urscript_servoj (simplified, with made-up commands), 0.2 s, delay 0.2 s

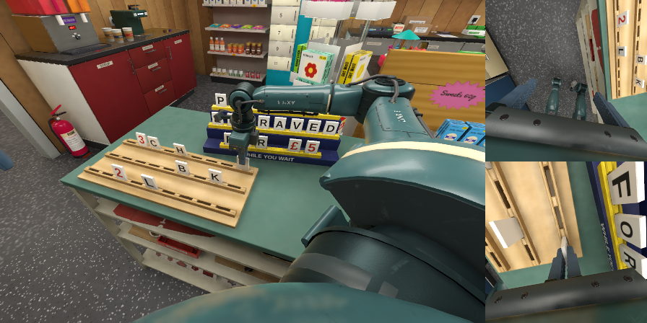R joints 87 71 -93 103 -92 85 3, 432 -378 66, 0 0 -100, 47 -88 0, 6. L joints 125 28 -101 89 -60 97 -120, 448 106 307, 0 0 -100, 0 -100 0, 110. Torso joints 336. Base. Head -43 41. Camera 91 -57 471, 55 -51 -66, -68 -73 0
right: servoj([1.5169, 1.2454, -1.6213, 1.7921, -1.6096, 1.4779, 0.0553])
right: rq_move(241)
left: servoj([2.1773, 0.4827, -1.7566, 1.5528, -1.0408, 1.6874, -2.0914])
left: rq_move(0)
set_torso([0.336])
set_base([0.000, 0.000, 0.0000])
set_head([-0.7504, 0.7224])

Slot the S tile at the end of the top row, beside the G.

right: servoj([1.5921, 1.2583, -1.5607, 1.7963, -1.5576, 1.6002, 0.0711])
right: rq_move(255)
set_base([0.000, 0.000, -0.0003])
